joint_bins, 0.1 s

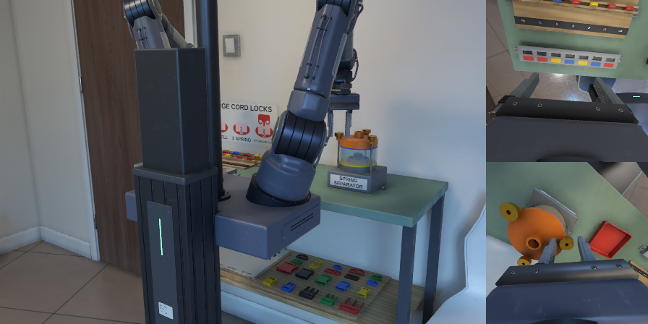R joints -32 22 -19 103 -14 61 164, 425 -142 172, 0 1 -100, -61 79 0, 42. L joints 11 0 -16 105 -19 67 -20, 332 416 197, 0 0 -100, 0 -100 0, 110. Torso joints 477. Base. Camera -914 -741 442, 78 57 -24, 58 -81 -2

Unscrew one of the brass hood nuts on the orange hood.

128 128 128 128 128 128 128 36 128 128 128 128 128 128 128 255 128 128 128 128
